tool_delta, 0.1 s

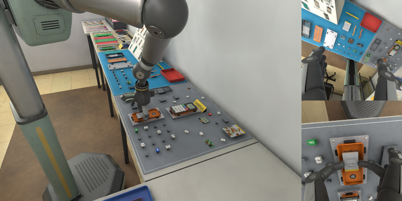R -40 533 666, -2 100 4, -35 -5 93, 29, tips 0 -26 129, 23 91 138, 0 21 131, -23 90 138. L -58 127 1158, 0 100 0, 65 0 -76, 126, tips 0 76 145, 23 -74 147, 0 -74 147, -23 -74 147. Base. Camera 557, 0 56 83, 100 0 0

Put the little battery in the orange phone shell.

R500500502499500500486t500502499i500500499m500497498r500500500 L500500500500500500500 B500500500
